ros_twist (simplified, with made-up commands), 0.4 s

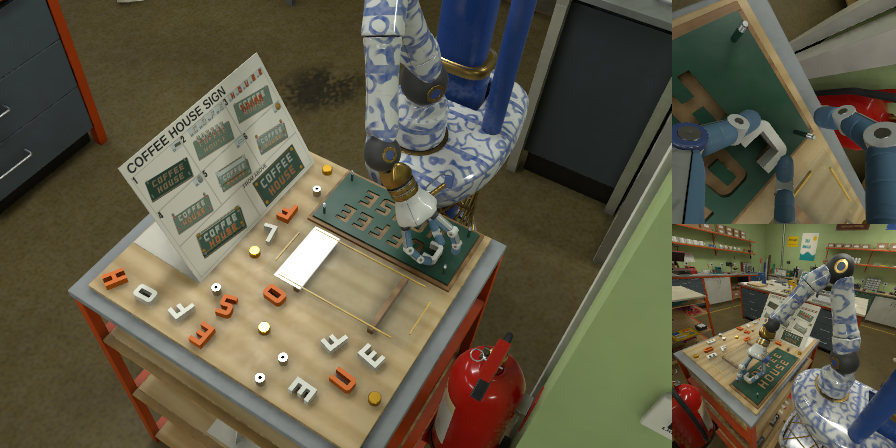R 387 224 62, 2 62 -78, 87 37 32, 53, tips 0 -32 147, 33 19 147, -28 17 147. Base. Camera 1217 479 1209, -53 -32 -79, -54 84 1

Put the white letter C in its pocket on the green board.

twist: {linear: {x: -0.002, y: 0.001, z: -0.010}, angular: {x: 0.01, y: -0.02, z: 0.00}}
gripper: {position: 0.038}
thumb: {thumb_x: 0.000, thumb_y: 0.000, thumb_z: 0.000}
index: {index_x: 0.000, index_y: 0.000, index_z: 0.000}
middle: {middle_x: 0.000, middle_y: 0.000, middle_z: 0.000}
cmd_vel: {linear: {x: 0.000, y: 0.000}, angular: {z: 0.000}}
